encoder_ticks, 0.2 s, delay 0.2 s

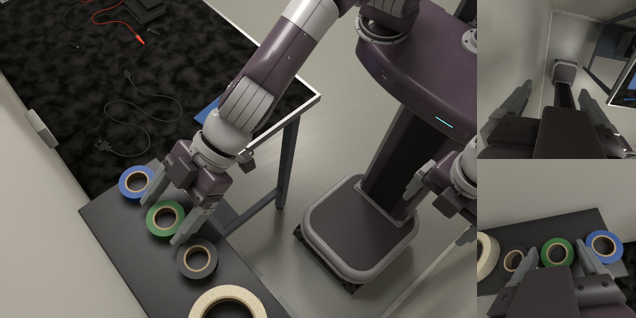R joints -12 45 6 59 -25 23 31, 745 -83 21, 76 -1 -65, -1 -100 0, 76. L joints 0 13 -4 118 0 53 0, 395 189 -11, 0 0 -100, 0 -100 0, 94. Torso joints 921. Camera 790 185 606, -30 -41 -86, -77 64 -3
1914,2560,2118,2721,1764,2305,2401,76,2048,2201,1998,3393,2048,2648,2048,94,921

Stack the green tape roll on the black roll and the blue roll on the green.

1914,2555,2123,2724,1749,2299,2413,36,2048,2200,1998,3393,2048,2648,2048,94,921
